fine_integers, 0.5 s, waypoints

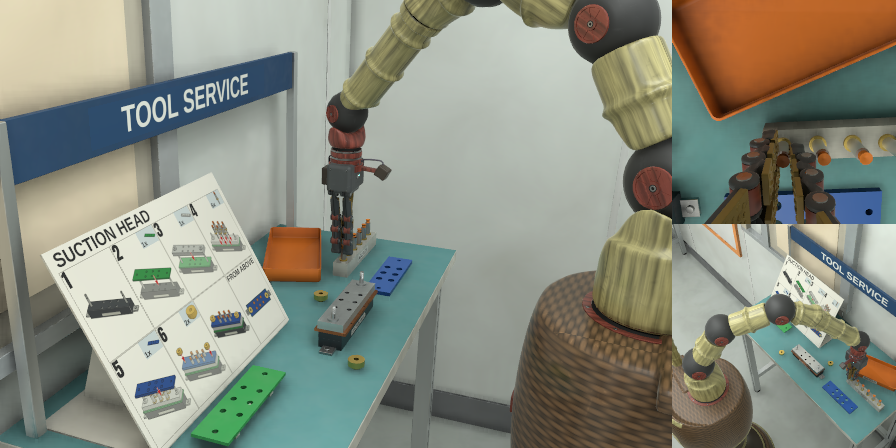R 632 -268 67, -1 0 -100, 11 -99 0, 9. Base. Camera 45 985 605, 41 -85 -34, -90 -44 3
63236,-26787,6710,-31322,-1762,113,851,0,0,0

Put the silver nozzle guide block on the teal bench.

63234,-26748,6584,-31320,-1764,108,2213,5,-8,-2
